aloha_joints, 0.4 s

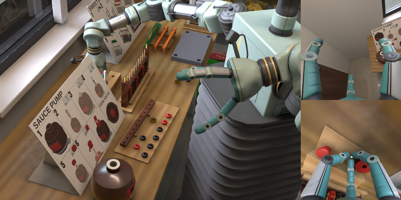R joints 60 64 -78 69 -121 85 -80, 475 -538 25, 0 0 -100, -50 -87 0, 9, tips 0 -12 146, 11 6 147, -11 6 146. L joints 105 70 -46 143 -132 104 -67, 414 253 557, 90 -25 -37, -29 -95 -7, 142, tips 0 82 147, 71 -41 147, -71 -41 147. Torso joints 398. Base. Camera 727 861 1079, -27 -73 -63, -95 30 6
[1.832, 1.214, -0.798, 2.496, -2.296, 1.808, -1.165, 1.00, 0.000, 0.082, 0.147, 0.071, -0.041, 0.147, -0.071, -0.041, 0.147, 1.051, 1.111, -1.358, 1.201, -2.117, 1.478, -1.395, 0.06, 0.000, -0.012, 0.146, 0.011, 0.006, 0.147, -0.011, 0.006, 0.146, 0.398, 0.000, 0.000, 0.000]

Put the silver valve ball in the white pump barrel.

[1.833, 1.214, -0.797, 2.497, -2.296, 1.808, -1.164, 1.00, 0.000, 0.082, 0.147, 0.071, -0.041, 0.147, -0.071, -0.041, 0.147, 1.085, 1.132, -1.363, 1.234, -2.128, 1.519, -1.397, 0.00, 0.000, -0.008, 0.144, 0.004, 0.002, 0.144, -0.006, 0.004, 0.143, 0.398, 0.000, 0.000, 0.000]
